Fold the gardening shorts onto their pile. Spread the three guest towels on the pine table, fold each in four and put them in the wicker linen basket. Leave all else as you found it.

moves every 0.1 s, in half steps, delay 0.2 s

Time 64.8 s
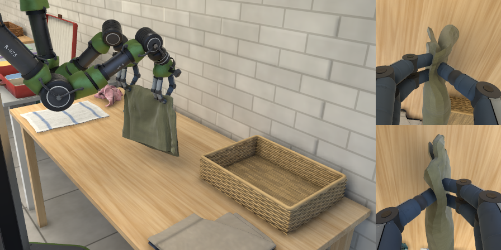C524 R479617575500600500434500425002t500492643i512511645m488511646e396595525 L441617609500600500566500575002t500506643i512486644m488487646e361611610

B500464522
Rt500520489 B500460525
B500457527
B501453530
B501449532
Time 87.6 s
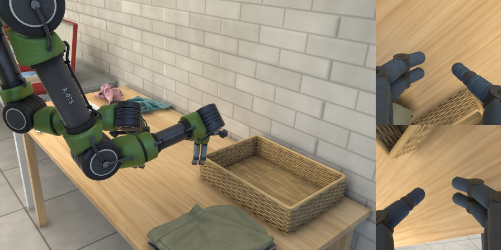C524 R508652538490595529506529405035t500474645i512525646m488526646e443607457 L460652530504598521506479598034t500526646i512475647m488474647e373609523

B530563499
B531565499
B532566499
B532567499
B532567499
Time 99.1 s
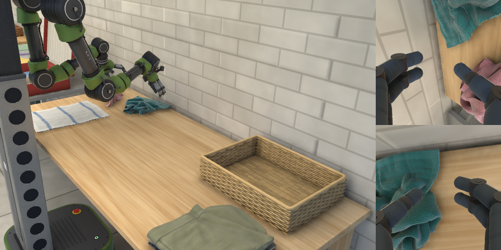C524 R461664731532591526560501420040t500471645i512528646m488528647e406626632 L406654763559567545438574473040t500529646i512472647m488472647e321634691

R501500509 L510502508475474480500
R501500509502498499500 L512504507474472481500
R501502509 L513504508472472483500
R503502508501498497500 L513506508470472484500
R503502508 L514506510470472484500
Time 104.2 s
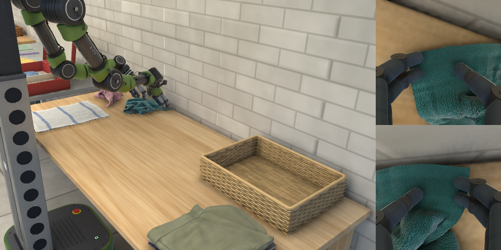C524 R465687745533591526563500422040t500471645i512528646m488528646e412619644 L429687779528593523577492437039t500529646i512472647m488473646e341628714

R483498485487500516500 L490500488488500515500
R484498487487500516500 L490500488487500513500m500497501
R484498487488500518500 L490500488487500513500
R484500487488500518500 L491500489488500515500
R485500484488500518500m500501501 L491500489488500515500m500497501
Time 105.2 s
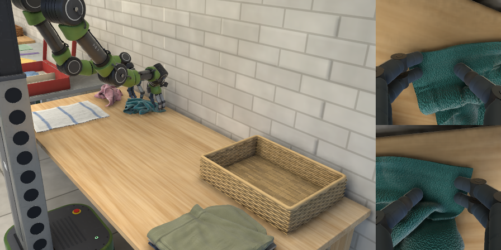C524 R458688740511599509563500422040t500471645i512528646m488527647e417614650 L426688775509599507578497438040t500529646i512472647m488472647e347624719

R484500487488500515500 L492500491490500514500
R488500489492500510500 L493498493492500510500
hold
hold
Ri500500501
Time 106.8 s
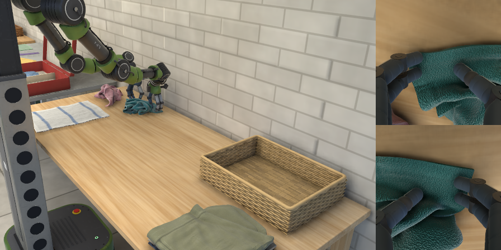C524 R455688737500600500563500422040t500471645i512528647m488528646e420610653 L424689773499600500578501438040t500529645i512472646m488471647e350622722

Rt500504500i500495500m500497500 Lt500496500i500504500m500505500
R497500499t500505500m500496500 L501500497t500495500i500505500
Ri500495500 L502500496m500505500
R496502501t500505500i500495500m500496500 L502502496t500495500i500505500m500505500
R494502502t500505500i500495500m500496500 L502502496t500495500i500504500m500505500
R494500502t500505500i500495500m500496500 L502500496i500504500m500505500
R494500502t500505500i500495500m500496500 L504500495t500495500i500504500m500505500
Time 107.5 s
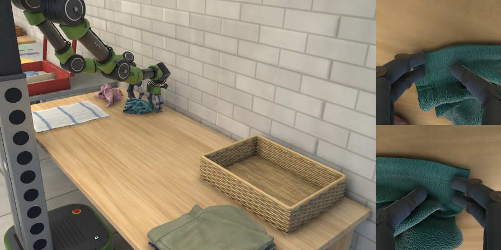C524 R455689737500600500563500422029t500477645i512523647m488524646e420610654 L424689773499600500578501438028t500523645i512478646m488478647e351622722

R494502502t500505500i500495500m500496500 L504502495t500495500i500504500m500505500
R495502503t500505500i500495500m500496500 Li500504500m500505500
Rt500505500i500495500m500496500 L501502494t500495500i500504500m500505500
R496502501t500505500i500495500m500496500 L501500494t500496500i500504500m500505500
R494502502t500505500i500495500m500496500 L501502494t500495500i500504501m500505500
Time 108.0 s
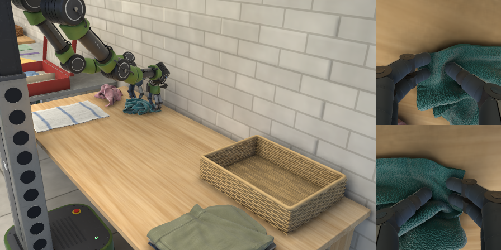C524 R454689738500600500563500422017t500484646i512517646m488519646e420609654 L425689773499600500578501438016t500517645i512483646m488484647e351622722

Rt500505500i500495500m500496500 L501502494t500496500i500504501m500505500
R494500502t500505500i500495500m500496500 L501502494t500495500i500504500m500505500
Rt500505500i500495500m500496500 L503502493t500495500i500505500m500505500
R496502501t500506500i500495500m500496500 Lt500495500i500505500m500506500
R496502501t500506500i500495500m500495500 L503502493t500495500i500505500m500506499
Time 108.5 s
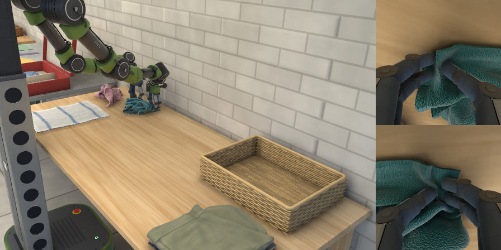C524 R454688739500600500563500422006t500490646i512511647m488515646e419609655 L426688772500600500578501438006t500511646i512488646m488488647e351622722

Rt500504499i500494500m500495500 Lt500500499i500506500m500502499
Rt500501499i500498500m500494500 Lt500500499i500507499
Ri500498499m500493499 L501502497t500493497i500505497m500507497
R497502499t500509496i500493497m500494497 Lt500482492i500512494m500515494
Rt500519491i500486494m500487494 Lt500473486i500518490m500522490
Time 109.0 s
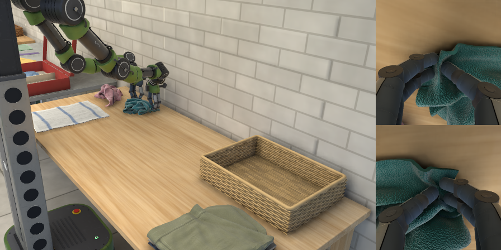C524 R453688739500600500563500422003t500491646i512510648m488513648e419609655 L426688772499600500578501438005t500512646i512492647m488489647e351622722

Rt500528484i500479489m500480490 Lt500472483i500521489m500524488
Rt500528483i500478489m500478490
Rt500526484 Lt500473484
hold
hold
R499490498t500520487i500485491m500482491
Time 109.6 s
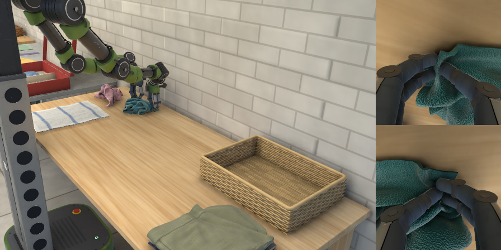C524 R453688740500600500563500422000t500496644i512505646m488512647e419609655 L426688772499600500578501438001t500509645i512491646m488490647e351622722

R498484497t500502496i500501497m500496496
R499480498t500480501i500519501m500513500
R497476499500502500500t500473502i500525501m500518500
R497480502t500471502i500524502m500520501
R496486505t500484501i500513501m500511501
R494492506t500494500i500505500m500504500
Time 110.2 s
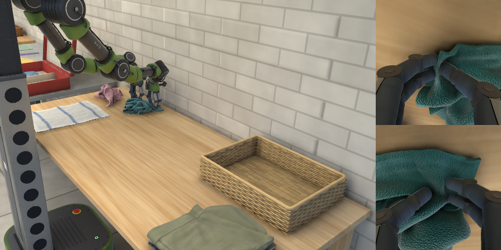C524 R453685740500600500562500422036t500473646i512526646m488527646e419610654 L426688772499600500578501438001t500509645i512491646m488490647e351622722

R494492509
R493492507t500501500
R496492508
R496492508
R496494508
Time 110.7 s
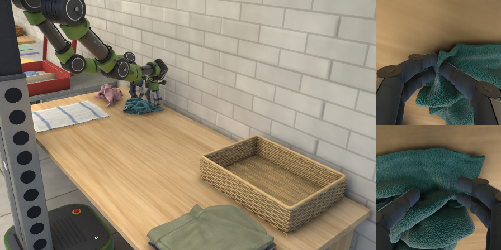C524 R452684742500600500562500422046t500468646i512531646m488531647e418609656 L426688772499600500578501438001t500509645i512491646m488490647e351622722

R496494505
hold
hold
hold
R507498496506500491500
R516498495514498481500
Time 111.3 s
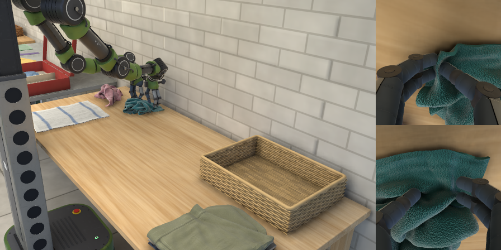C524 R451684743500600500562500422046t500468646i512531646m488531647e419608657 L426688772499600500578501438001t500509645i512491646m488490647e351622722

R522500493520498475500
R523500492522498471500
R523500492522500471500
R523500495520500472500
R518504495514500481500
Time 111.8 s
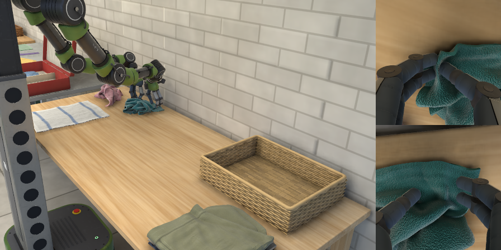C524 R456684743516598512563499422046t500468646i512531646m488531647e414616649 L426688772499600500578501438001t500509645i512491646m488490647e351622722

R512510497508500490500
R508514497
R502516496
R497512495496500505500
R493504493492500510500
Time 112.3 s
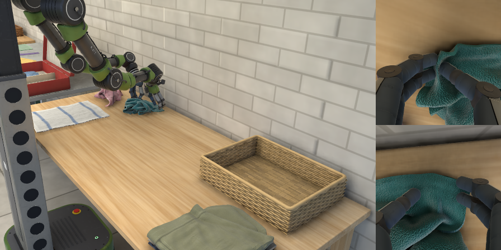C524 R459687742524595518563499422046t500468646i512531646m488531647e412618645 L426688772499600500578501438001t500509645i512491646m488490647e351622722

R490500492487500513500
R489500490487500516500
R489500490487500516500
R491498489487500516500
R491500489485500517500
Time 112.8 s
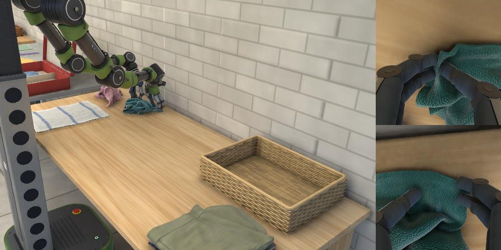C524 R457688741516598511563498422046t500468646i512531646m488531646e415615649 L426688772499600500578501438001t500509645i512491646m488490647e351622722

R491498489485500517500
R489498490485502517500m500501501
R489498490488502515500
R492498491490500511500
hold
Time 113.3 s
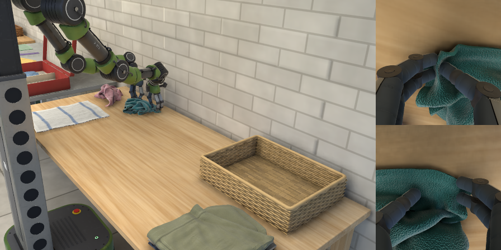C524 R455688739504600500562498422046t500468645i512531646m488531647e419610654 L426688772499600500578501438001t500509645i512491646m488490647e351622722

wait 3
R498500497
hold
R498502497
Rm500500499
Rt500499500
hold
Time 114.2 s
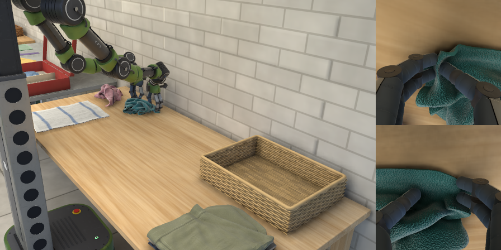C524 R454689739501600498563498422046t500468645i512531646m488531647e420608656 L426688772499600500578501438001t500509645i512491646m488490647e351622722

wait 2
R498502497t500504500i500495500m500496500
hold
R499502498t500505500
R499504498t500504500i500495500m500496500
Rt500504500
Rt500504500i500496500m500496500
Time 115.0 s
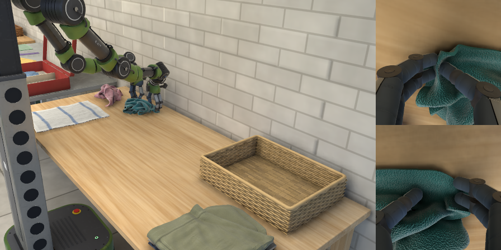C524 R454689739501600498563498422040t500471645i512527646m488528646e420608656 L426688772499600500578501438001t500509645i512491646m488490647e351622722

Rt500504500i500496500m500496500
R498502494t500504500i500496500
Rt500504500i500496500m500496500
Rt500504500i500496500
R499504496t500504500i500496500m500497500
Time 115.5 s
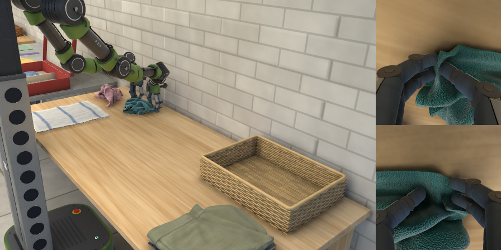C524 R454689739501600498563498422030t500475645i512521646m488524646e420608656 L426688772499600500578501438001t500509645i512491646m488490647e351622722

Rt500505500i500496500m500496501
Rt500500501i500496500
R498504494t500499500i500496500m500496500
Ri500496500m500495500
Ri500496500m500495500
Ri500496500
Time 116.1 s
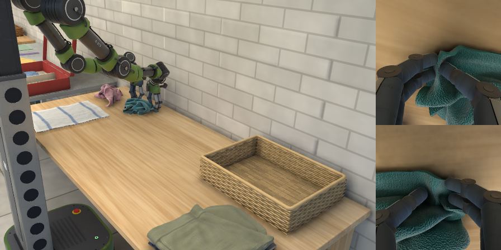C524 R454689739501600498563498422024t500476646i512516646m488519646e420608656 L426688772499600500578501438001t500509645i512491646m488490647e351622722

Ri500496500m500495500
Ri500496500m500495500
Ri500496500
Ri500496500m500495500
R498502497i500496500
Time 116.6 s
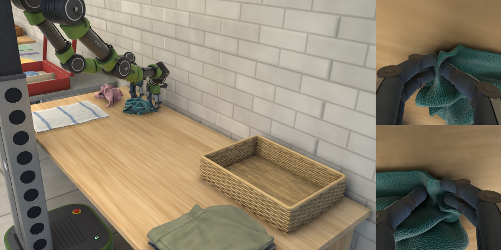C524 R454689739501600498563498422018t500476645i512510646m488513646e420608656 L426688772499600500578501438001t500509645i512491646m488490647e351622722

Ri500496500m500496500
R498504497i500496500m500496500
Ri500496500m500496500
Ri500496500m500496500
Ri500496500m500496500
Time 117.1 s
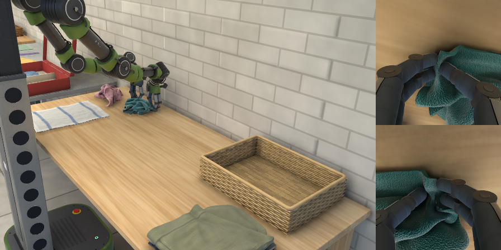C524 R454689739501600498563498422013t500476645i512505646m488508646e420608656 L426688772499600500578501438001t500509645i512491646m488490647e351622722

Ri500496500m500496500
Rm500496500
Rm500496500
Ri500501500m500498500
R497502495t500510497i500493497m500494497
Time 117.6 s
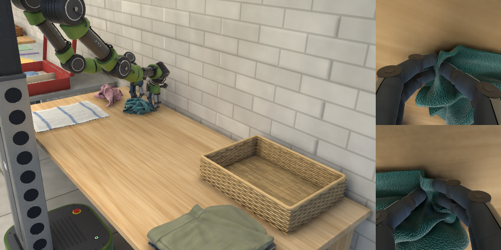C524 R454689739501600498563498422009t500476645i512500646m488503646e420608656 L426688772499600500578501438001t500509645i512491646m488490647e351622722

Rt500520492i500486492m500487492
R498504497t500527488i500481489m500481489
Rm500484491
hold
R498502497
R496502498
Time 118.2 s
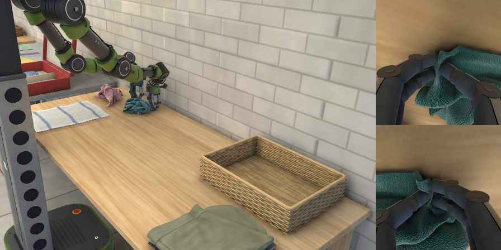C524 R454689739501600498563498422000t500481643i512498645m488499644e420608656 L426688772499600500578501438001t500509645i512491646m488490647e351622722

R497504499
R496504501
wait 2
R494502499
hold
R496502501
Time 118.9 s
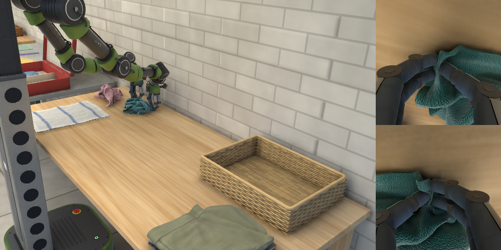C524 R454689740501600498563498422000t500481643i512498645m488499644e420607657 L426688772499600500578501438001t500509645i512491646m488490647e351622722

R496502501
R496504501
R496504501
R494502499
hold
